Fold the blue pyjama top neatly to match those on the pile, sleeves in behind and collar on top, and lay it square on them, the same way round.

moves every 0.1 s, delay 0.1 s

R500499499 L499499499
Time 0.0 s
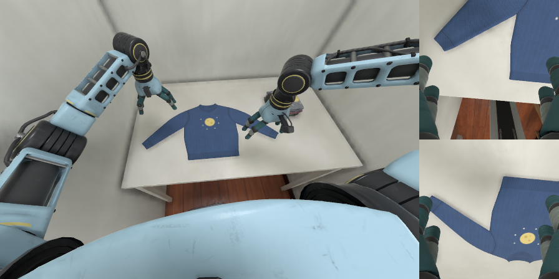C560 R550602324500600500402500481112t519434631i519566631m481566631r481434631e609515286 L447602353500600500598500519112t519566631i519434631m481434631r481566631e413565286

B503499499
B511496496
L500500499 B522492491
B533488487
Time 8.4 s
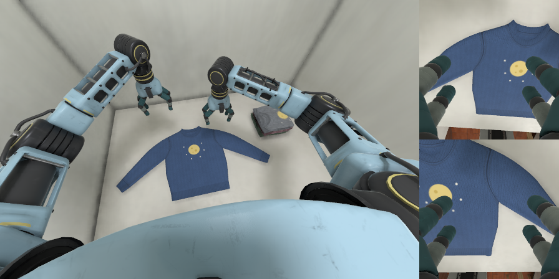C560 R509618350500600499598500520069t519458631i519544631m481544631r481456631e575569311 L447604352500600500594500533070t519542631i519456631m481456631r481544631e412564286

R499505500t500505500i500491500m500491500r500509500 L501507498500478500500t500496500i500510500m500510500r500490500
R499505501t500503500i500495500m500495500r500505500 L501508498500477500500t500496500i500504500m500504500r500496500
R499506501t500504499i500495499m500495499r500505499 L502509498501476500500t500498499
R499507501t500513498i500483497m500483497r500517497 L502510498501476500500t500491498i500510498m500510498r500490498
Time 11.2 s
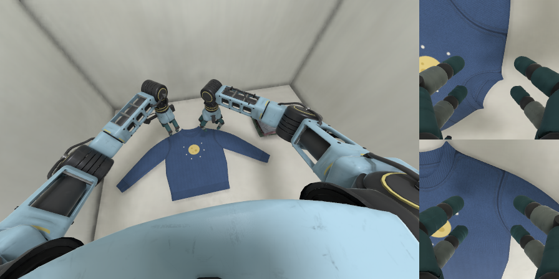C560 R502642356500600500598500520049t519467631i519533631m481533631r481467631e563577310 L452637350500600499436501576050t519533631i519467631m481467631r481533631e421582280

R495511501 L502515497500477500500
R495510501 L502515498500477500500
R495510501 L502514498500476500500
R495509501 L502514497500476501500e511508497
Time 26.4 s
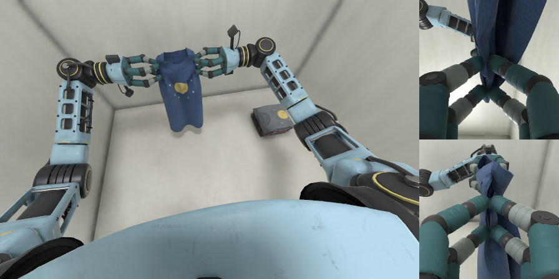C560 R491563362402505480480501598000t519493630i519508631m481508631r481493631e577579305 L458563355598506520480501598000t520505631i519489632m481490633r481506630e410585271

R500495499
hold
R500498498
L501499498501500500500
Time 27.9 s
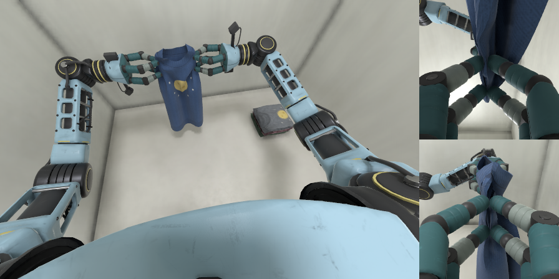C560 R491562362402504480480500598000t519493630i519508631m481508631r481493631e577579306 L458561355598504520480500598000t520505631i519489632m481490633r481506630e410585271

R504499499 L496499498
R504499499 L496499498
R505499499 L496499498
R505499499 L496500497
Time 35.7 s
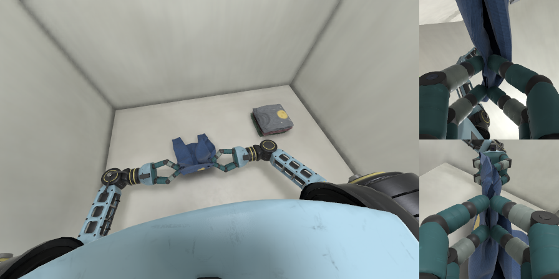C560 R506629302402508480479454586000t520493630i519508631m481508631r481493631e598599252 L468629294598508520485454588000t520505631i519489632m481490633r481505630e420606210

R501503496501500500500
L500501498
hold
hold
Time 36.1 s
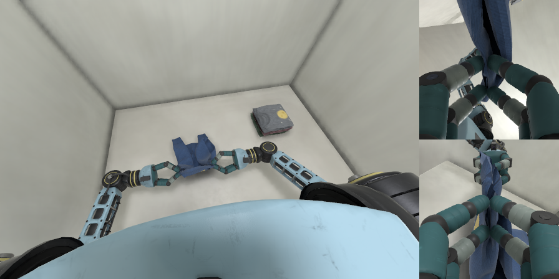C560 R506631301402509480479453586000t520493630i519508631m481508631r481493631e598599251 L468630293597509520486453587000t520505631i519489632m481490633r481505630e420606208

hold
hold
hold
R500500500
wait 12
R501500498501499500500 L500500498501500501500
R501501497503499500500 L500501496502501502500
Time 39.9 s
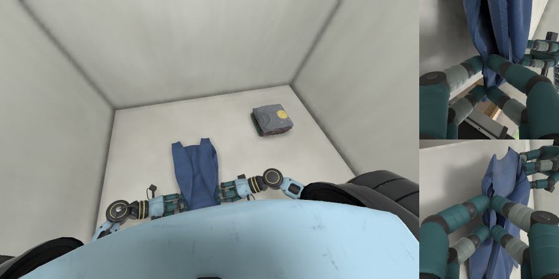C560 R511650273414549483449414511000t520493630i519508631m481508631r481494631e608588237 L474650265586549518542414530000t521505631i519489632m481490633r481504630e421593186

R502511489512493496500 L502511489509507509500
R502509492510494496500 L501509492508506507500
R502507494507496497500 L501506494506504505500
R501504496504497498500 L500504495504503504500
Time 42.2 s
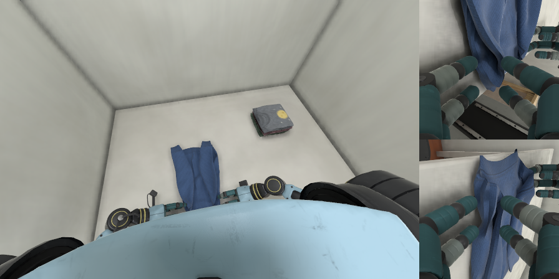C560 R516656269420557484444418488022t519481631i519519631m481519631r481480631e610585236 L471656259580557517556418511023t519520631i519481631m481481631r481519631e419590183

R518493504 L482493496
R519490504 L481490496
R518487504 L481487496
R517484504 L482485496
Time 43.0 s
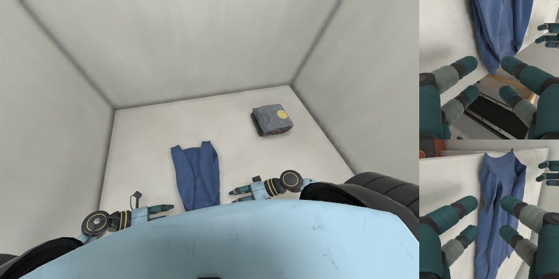C560 R528647271420558484444418488022t518481631i519519631m481519631r481481631e618573238 L460647257580558517557418511023t519519631i519481631m481481631r481519631e413582179

hold
R500500500 L500500500
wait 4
R500501501
L500501501
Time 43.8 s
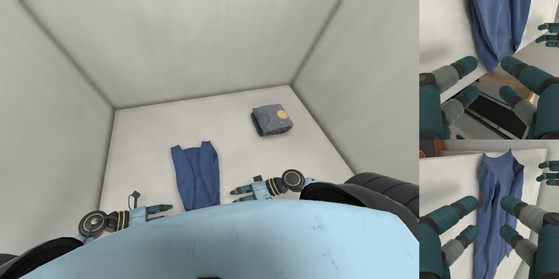C560 R528647271420557484444418489022t518481631i519519631m481519631r481481631e618572238 L459647257580557517556418511023t519519631i519481631m481481631r481519631e413582179

hold
hold
hold
R499500503t500494500i500506500m500506500r500494500 L499500503t500506500i500494500m500494500r500506500
R498499507t500487500i500513500m500513500r500487500 L498499507t500513500i500487500m500487500r500513500
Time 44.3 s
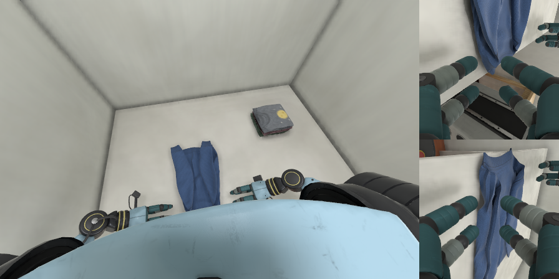C560 R528647272420557484444418489022t518481631i519519631m481520631r481480631e618573238 L459647257580557517556418511023t519520631i519480631m481481631r481520631e413583179

R496499514500500499500 L496499514499500501500e498509509
R495499521500500498500i500508500 L494499521499500502500
R494499530501500497500m500503500r500497500 L492499529499500503500i500497500
R492499536501500496500 L491499535499500503500
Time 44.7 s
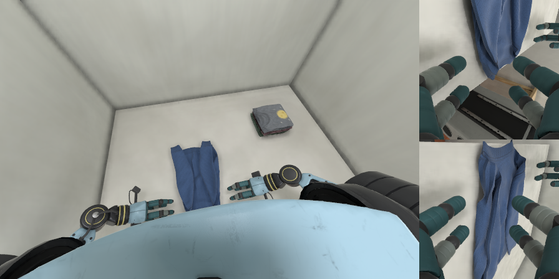C560 R526647278421559484442419488047t518468631i519532631m481532631r481468631e617576241 L458647264579559516558419512048t519532631i519468631m481469631r481532631e411587184

R491498540501500496500 L489499539500500504500
R491498541501500496500 L489499541500500504500
R491498542501500496500 L489498541500500504500
R491499542501500496500 L489498542499500504500e493519535
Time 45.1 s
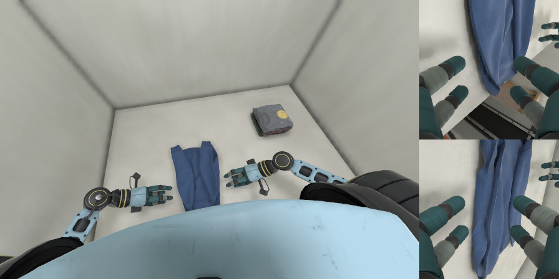C560 R524647289423562484439422488048t518468631i519532631m481532631r481468631e615581247 L455647275577562515561421512048t519532631i519468631m481468631r481532631e408591192

R491498542501501496500 L489498541499499504500
R491498541501501496500 L489498542499499504500
R491498541501500496500 L489498541500499504500
R491498541501500496500 L489498541500500504500
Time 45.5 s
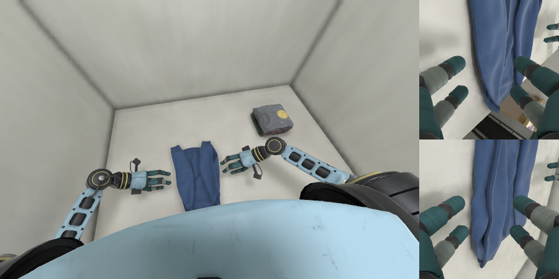C560 R521646304426566484436425487048t518468631i519532631m481532631r481468631e610588255 L451646289574565515564424514048t519532631i519468631m481468631r481532631e406597204

R491498541502500496500 L489498541500500505500
R491498541502501496500 L489498541500500505500e500508540
R491498541502501496500 L489497540500499505500e502507540
R491498541501500496500 L490497540500499504500
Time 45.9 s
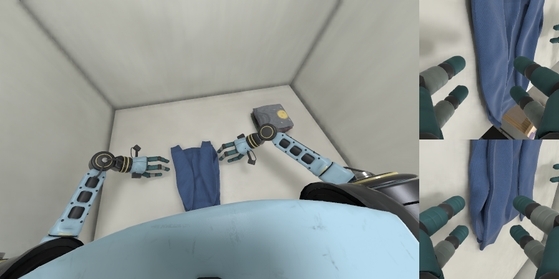C560 R518646318429569485432428486048t518468631i519532631m481532631r481468631e603593265 L447646303571569514568428514048t519532631i519468631m481468631r481532631e405601218

R491497541501500496500 L490497540500499504500
R492498539501500496500 L490498539499500504500
R493498535502501496500 L491498535500500504500
R494498529 L492498529500500503500
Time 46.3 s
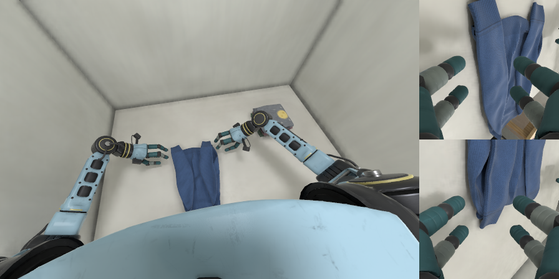C560 R515646332432572485429431486048t518468631i519532631m481532631r481468631e595596275 L444646317568572513571431515048t519532631i519468631m481468631r481532631e405602231

R495498521501501497500 L495498520500500503500
R497498513501500498500 L497498513
R498499506 L499499507
hold
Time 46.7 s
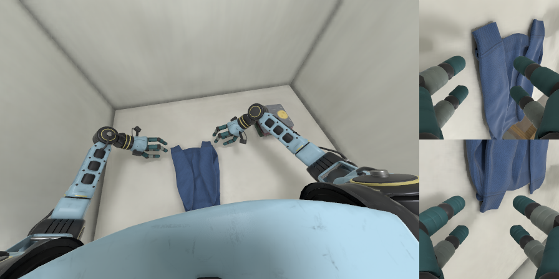C560 R514646339434574486427433485048t518468631i519532631m481532631r481468631e590596281 L442645324566574513573433515048t519532631i519468631m481468631r481532631e406601240

hold
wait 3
L500499498
R501499499
hold
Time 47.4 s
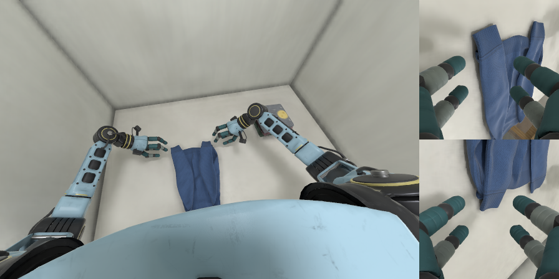C560 R514646339435574487427433485048t518468631i519532631m481532631r481468631e589596282 L442645324566574513573433515048t519532631i519468631m481468631r481532631e406601241

hold
R500499499
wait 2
R498499499500500498500t500497500i500503500m500503500r500497500 L501499500500500502500t500503500i500497500m500497500r500503500
R496499500501500496500 L503499502500500504500
R491499502502500492500 L506499505499500508500
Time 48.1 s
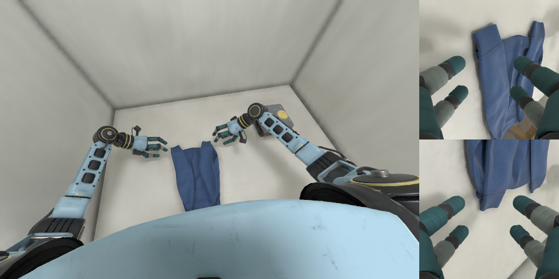C560 R514645339435575487427434485049t518467631i519532631m481532631r481468631e589596282 L442645324565575513573433515049t519533631i519468631m481468631r481533631e406601240

R487500503502500489500 L510500508498500511500
R482501504503500484500 L513501511496500516500
R479502505504500481500 L515502513496500519500e511498525
R477503506505500479500 L516503514496500521500
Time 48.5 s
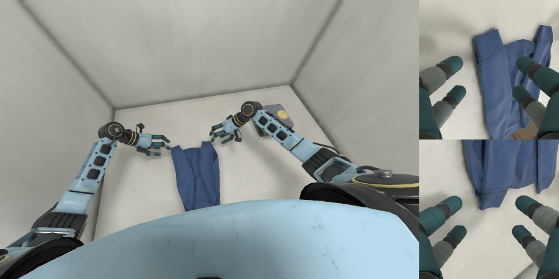C560 R510646340444582488420443484053t518465631i519535631m481534631r481466631e586595286 L445646327556582511580443516053t519535631i519466631m481465631r481535631e407600244

R478504506505500479500 L516503514496499521500
R480504506504500481500 L514504513497500520500
R481504505504500482500 L513505511497500518500
R483505505504500484500 L512505510498500516500
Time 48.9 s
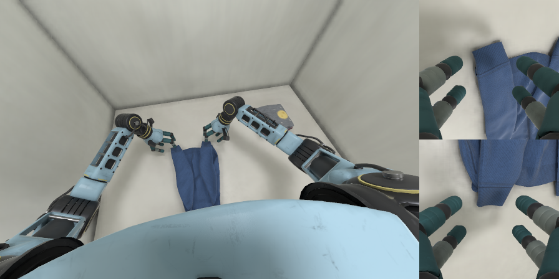C560 R503648343465593492409464481053t518465631i519535631m481535631r481465631e576594293 L449648332535593506592464519054t519535631i519465631m481465631r481535631e411599254

R485506504504500485500 L511506509498500515500
R488507503504501487500 L509507507498500513500
R490507502503500488500 L507507506498500512500
R493508501502500490500 L506508504498500510500
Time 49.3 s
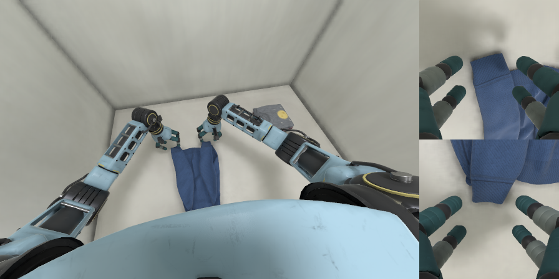C560 R498651345484599496403484480053t518465631i519535631m481535631r481465631e564592298 L453651335516599503597484520054t519535631i519465631m481465631r481535631e417597262

R495508501502500492500 L504509503499500509500
R497510501502500493500 L503510503499500507500
R497512501502500494500 L503511501499500506500
R497513500502500494500 L503513501499500505500e507496509
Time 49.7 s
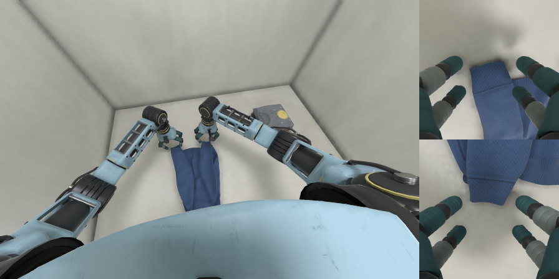C560 R496653345493600498402493480053t518465631i519535631m481535631r481465631e560592299 L454653337507600501598493520054t519535631i519465631m481465631r481535631e420597265

R497514500501500495500 L502514501499500505500e505496509
R498513499 L502513501500500504500e504497507
R499511500501500498500 L501511500
R500508499 L501508499
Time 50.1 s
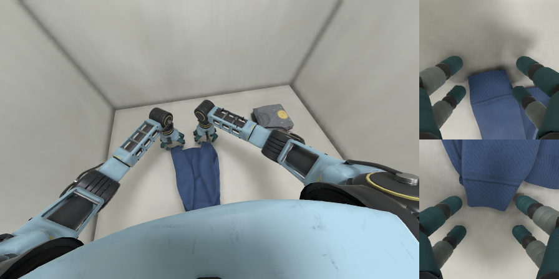C560 R495658346499600499402499480053t518465631i519535631m481535631r481465631e555591299 L454658337501600500598499520054t519535631i519465631m481465631r481535631e422595268

R500505499 L500505499
L500503499
hold
hold
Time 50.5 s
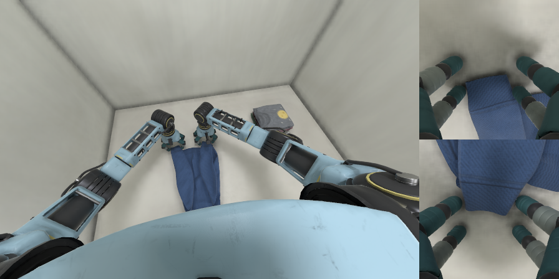C560 R495660346500600500402500480053t518465631i519535631m481535631r481465631e554592299 L455660337500600500598500520054t519535631i519465631m481465631r481535631e423595268

hold
R501500498t500505500i500495500m500495500r500505500 Lt500495500i500505500m500505500r500495500
L500500498
Rt500505500i500495500m500495500r500505500 Lt500495500i500505500m500505500r500495500
Rt500505500i500495500m500495500r500505500 Lt500495500i500505500m500505500r500495500
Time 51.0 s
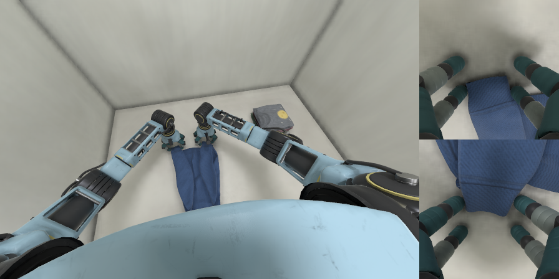C560 R495661346500600500402500480047t518469631i519532631m481532631r481468631e555592299 L455661337500600500598500520047t519532631i519468631m481468631r481532631e423596268

R500500499t500505500i500495500m500495500r500505500 Lt500495500i500505500m500505500r500495500
Rt500505500i500495500m500495500r500505500 Lt500495500i500505500m500505500r500495500
Rt500505500i500495500m500495500r500506500 L501500499t500494500i500505500m500505500r500494500
Rt500505500i500495500m500495500r500506500 Lt500494500i500505500m500506500r500494500
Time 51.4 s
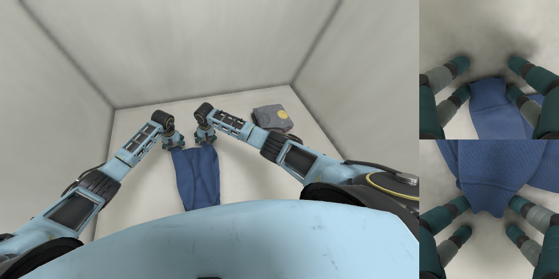C560 R495661346500600500402500480036t518474631i519527631m481526631r481473631e554592299 L454661337500600500598500520036t519526631i519474631m481472631r481527631e423596268

Rt500505500i500496500m500495500r500506500 Lt500494500i500505500r500494500
Rt500505500i500496500m500495500r500506500 Lt500494500i500505500m500506500r500494500
Rt500505500i500496500m500495500r500506500 Lt500494500i500505500m500506500r500494500
Rt500506500i500496500m500495500r500506500 Lt500494500i500505500m500506500r500494500
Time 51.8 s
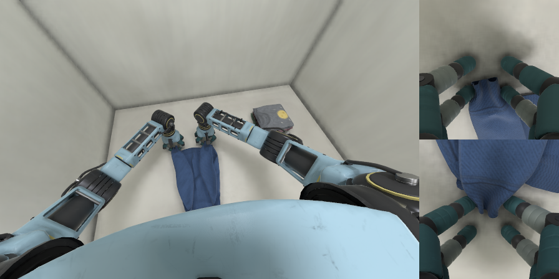C560 R495661346500600500402500480025t518480631i519522631m481521631r481478631e554592299 L455661337500600500598500520023t519518631i519479631m481477631r481520631e423596268

Rt500506500i500496500m500495500r500506500 Lt500494500i500505500m500506500r500494500
Rt500506500i500496500m500495500r500506500 Lt500494500i500505500m500506500r500494500
Rt500506500i500496500m500495500r500506500 Lt500494500i500505500m500506500r500494500
Rt500506500i500496500m500495500r500506500 Lt500494500i500505500m500506500r500494500
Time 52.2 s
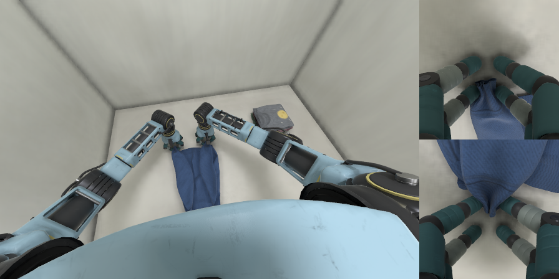C560 R495661346500600500402500480012t518488631i519516631m481514631r481485632e554592299 L455661337500600500598500520008t519510631i519486631m481483632r481513631e423596268

Rt500506499i500496500m500495500r500506499 Lt500494500i500505500m500506500r500494500
Rt500506499i500496500m500495500r500506499 Lt500494500i500505500m500506500r500494500
Rt500505500i500495500m500495500r500506500 Lt500495500i500505500m500506500r500494500
Rt500505500i500501500m500495500r500505500 Li500506499m500507499r500493499
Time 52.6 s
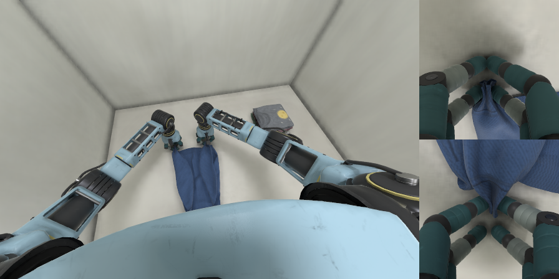C560 R495661346500600500402500480003t518494631i519513631m481509631r481490631e554592299 L455660337500600500598500520000t519504632i519490631m481488632r481508632e423596268

Rt500506500m500495500r500505500 Li500507499m500508499r500493499
Ri500500499m500494500r500506500 L500501499i500508499m500509499
Rm500493499r500507499 Lm500504498r500496498
Rt500509495i500486495m500488494r500512494 Lt500496498i500505498m500507497r500494497
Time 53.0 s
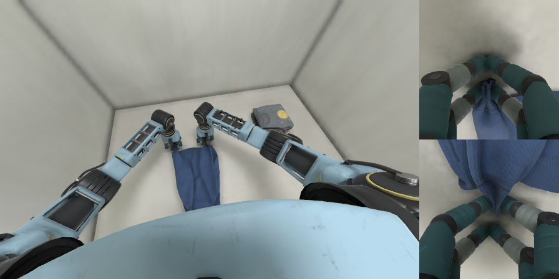C560 R495660346500600500402500480003t518497632i519516632m481506632r481493632e554592299 L455660338500600500598500520000t519504633i519491633m481488633r481507633e422596268

Rt500520487i500468483m500471480r500530480 Lt500484491i500523487m500525487r500476486
Rt500529478i500455469m500459464r500542464 Lt500473482i500538472m500540473r500461471
Rt500531475i500453464m500457459r500543459 Lt500467474i500545459m500548459r500454457
Ri500454464m500458460r500543460 Li500545459
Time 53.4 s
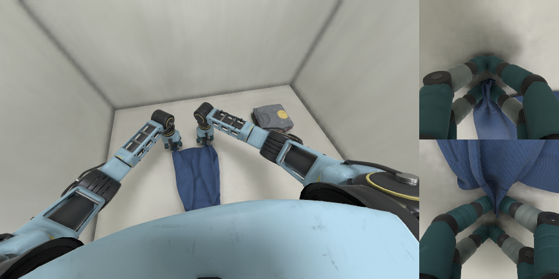C560 R495660346500600500402500480000t518498631i519515631m481504631r481495632e554592299 L455660337500600500598500520000t519501631i519492632m481489633r481506632e423596268

Lt500469476
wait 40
R501499499 L500500499
R501498499 L501498499
R501494498501500501500 L501495499502500499500
R501490498502500502500 L501491498
R501486497503500503500 L501486497504500499500
R502483496503500503500 L501482495504500498500
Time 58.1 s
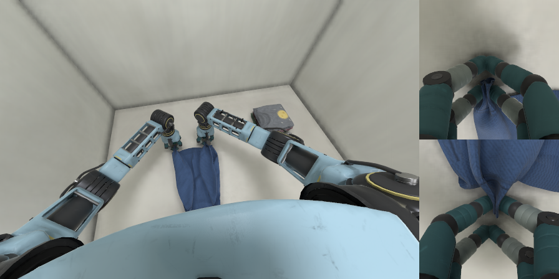C560 R495659345499600501402499480000t518498631i519515631m481504631r481495632e556592299 L455659337501600501598499520000t519501631i519492632m481489633r481506632e422596267

R501480494503500504500 L501480494505500498500
R502478493504500504500 L502478493505500497500
R502476491504500505500 L503476492505500497500
R502475489504500505500 L505475490505500497500
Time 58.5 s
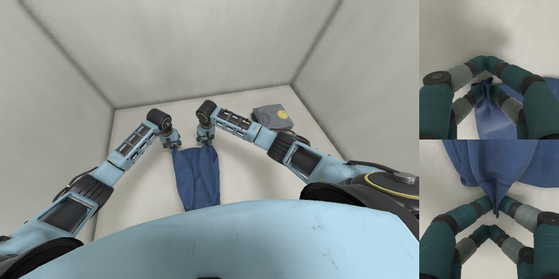C560 R495653344495600505402496480000t518498631i519515631m481504631r481495632e561593298 L455653336503600507598496520000t519501631i519492632m481489633r481506632e417596264

R503474486504500505500 L506474487505500498500
R503473484504499504500 L507473484506501498500e491503486
R503473481504499504500 L508473482506501497500
R503474479504499505500 L508474480506501497500
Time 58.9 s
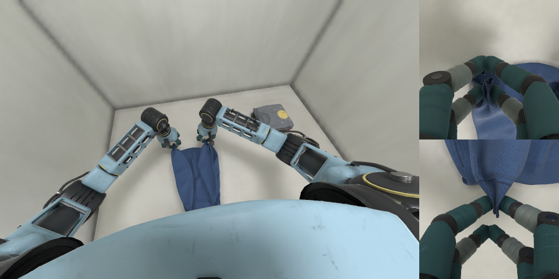C560 R496644340489599510403491479000t518498631i519515631m481504631r481495632e569593296 L457644332506599514598491519000t519501631i519492632m481489633r481506632e413597260

R503476477504500505500 L509476479505500497500
R503478476503499504500 L509478478505500498500
R503480476503499504500 L509481477504501498500
R504483476503499504500 L508483476504501498500
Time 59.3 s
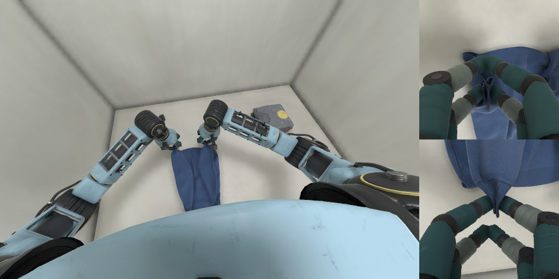C560 R497636333483597515403487478000t518498631i519515631m481504631r481495632e575594294 L460636326509597521598487518000t519501631i519492632m481489633r481506632e410598255

R504486475502500504500 L508486475503501497500
R504488474502500504500 L509487475503501497500
R505489472502499503500 L509488473503501497500
R505489471502499503500 L509489472503501497500e495503482
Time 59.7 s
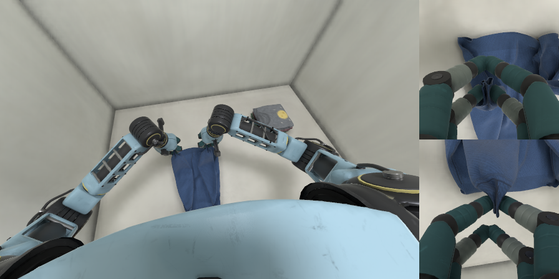C560 R498630324478596519404483477000t518499631i519515631m481504631r481495632e581594290 L463630317513596526597483516000t519501631i519492632m481489633r481506632e406598248

R506490470502499503500 L509491470503501497500
R506492468501499503500 L510492470
R506493469501499503500 L510493470502501498500
R505495470501499503500 L509495471502501498500r500454457
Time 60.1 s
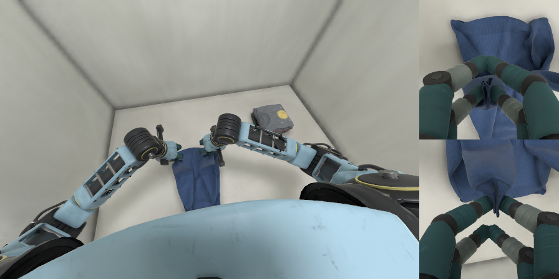C560 R500627316475595521405480475000t518499631i519515631m481504631r481495632e585595287 L466627308516594529597480514000t519501631i519492632m481489632r481506632e404599243

R504497474 L508497474
R504498478500500502500 L507498478501500498500
R503499484 L505499485
R502499489500500501500 L503499490
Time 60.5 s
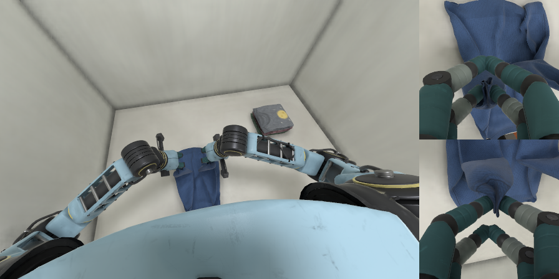C560 R501626307472593522406478474000t518499631i519515631m481504631r481495632e589595283 L469626300518593531597477513000t519501631i519492632m481490632r481506633e402599238

hold
L501500497
hold
hold
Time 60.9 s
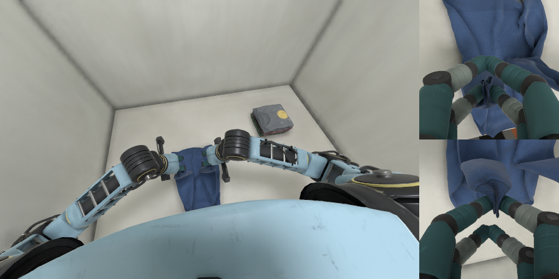C560 R502626304471593522406477474000t518499631i519515631m481504631r481495632e590595282 L469625298518593531596477513000t519501631i519492632m481490632r481506633e402599237

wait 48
L499500501
L498501503498500501500
L496503507496500502500e501498512
L494504511494500502500e499495519
L491507515492499503500e499494523
